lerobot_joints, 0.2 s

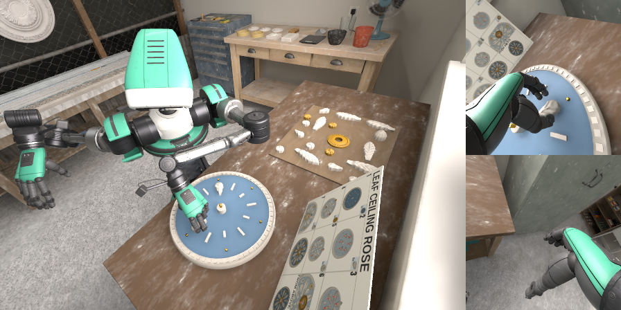R joints 112 129 -41 136 109 -95 33, 285 -415 1020, -2 2 -100, 93 -36 -2, 96, tips 15 -12 123, 21 106 124, 4 107 126, -12 107 121, -28 104 102. L joints 116 10 -88 102 61 -100 100, 514 -81 859, 0 0 -100, -98 -20 0, 38, tips 15 -20 124, 24 -73 125, 6 -74 125, -10 -39 63, -21 -38 57. Torso joints 106. Base. Camera 919 -79 1486, -68 28 -68, 46 88 -10
{"right_j1.pos": 111.8, "right_j2.pos": 128.8, "right_j3.pos": -40.9, "right_j4.pos": 136.2, "right_j5.pos": 108.9, "right_j6.pos": -95.0, "right_j7.pos": 33.1, "right_grip.pos": 100, "right_thumb_x.pos": 15.1, "right_thumb_y.pos": -12.2, "right_thumb_z.pos": 123.0, "right_index_x.pos": 21.1, "right_index_y.pos": 105.9, "right_index_z.pos": 124.1, "right_middle_x.pos": 3.9, "right_middle_y.pos": 106.7, "right_middle_z.pos": 125.5, "right_ring_x.pos": -12.2, "right_ring_y.pos": 106.9, "right_ring_z.pos": 121.3, "right_little_x.pos": -28.3, "right_little_y.pos": 104.3, "right_little_z.pos": 102.3, "left_j1.pos": 115.9, "left_j2.pos": 9.9, "left_j3.pos": -87.9, "left_j4.pos": 101.9, "left_j5.pos": 61.1, "left_j6.pos": -99.5, "left_j7.pos": 99.8, "left_grip.pos": 40, "left_thumb_x.pos": 15.1, "left_thumb_y.pos": -20.2, "left_thumb_z.pos": 124.1, "left_index_x.pos": 23.8, "left_index_y.pos": -73.5, "left_index_z.pos": 125.5, "left_middle_x.pos": 5.9, "left_middle_y.pos": -73.7, "left_middle_z.pos": 124.8, "left_ring_x.pos": -9.8, "left_ring_y.pos": -39.4, "left_ring_z.pos": 63.0, "left_little_x.pos": -21.1, "left_little_y.pos": -38.4, "left_little_z.pos": 57.1, "t1.pos": 106.2, "forward.pos": 0.0, "left.pos": 0.0, "turn_left.pos": 0.0}

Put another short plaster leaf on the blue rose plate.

{"right_j1.pos": 111.7, "right_j2.pos": 128.7, "right_j3.pos": -40.7, "right_j4.pos": 136.3, "right_j5.pos": 108.9, "right_j6.pos": -95.0, "right_j7.pos": 33.2, "right_grip.pos": 100, "right_thumb_x.pos": 14.9, "right_thumb_y.pos": -12.0, "right_thumb_z.pos": 123.1, "right_index_x.pos": 21.1, "right_index_y.pos": 105.6, "right_index_z.pos": 124.3, "right_middle_x.pos": 3.9, "right_middle_y.pos": 106.5, "right_middle_z.pos": 125.5, "right_ring_x.pos": -12.1, "right_ring_y.pos": 106.7, "right_ring_z.pos": 121.3, "right_little_x.pos": -28.3, "right_little_y.pos": 103.7, "right_little_z.pos": 102.7, "left_j1.pos": 117.6, "left_j2.pos": 16.9, "left_j3.pos": -85.5, "left_j4.pos": 105.4, "left_j5.pos": 63.1, "left_j6.pos": -97.2, "left_j7.pos": 91.4, "left_grip.pos": 44, "left_thumb_x.pos": 15.0, "left_thumb_y.pos": -17.9, "left_thumb_z.pos": 124.1, "left_index_x.pos": 23.8, "left_index_y.pos": -75.0, "left_index_z.pos": 125.5, "left_middle_x.pos": 5.8, "left_middle_y.pos": -75.6, "left_middle_z.pos": 124.8, "left_ring_x.pos": -9.8, "left_ring_y.pos": -39.5, "left_ring_z.pos": 65.0, "left_little_x.pos": -20.7, "left_little_y.pos": -38.3, "left_little_z.pos": 57.7, "t1.pos": 106.2, "forward.pos": -0.1, "left.pos": 0.1, "turn_left.pos": 0.0}
